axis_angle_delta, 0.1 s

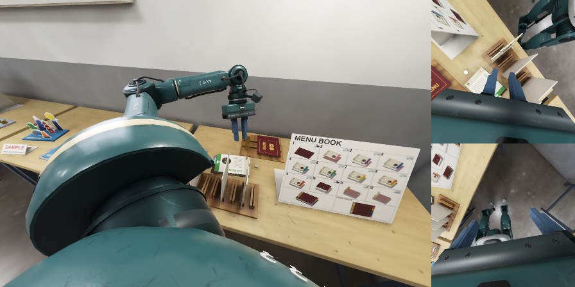R 375 -182 457, 0 0 -100, 0 -100 0, 110. L 373 389 276, -12 -42 -90, -99 15 6, 24. Base. Head 59 40. Camera 73 72 602, 40 65 -64, 86 -52 0

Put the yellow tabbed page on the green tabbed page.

right position: 0.0 0.0 0.0
left position: -0.9 -4.3 -1.5; rotation: 0.47 -0.34 -0.81 23.3
base: 0.0 0.0 0.0
head: -0.1 0.0
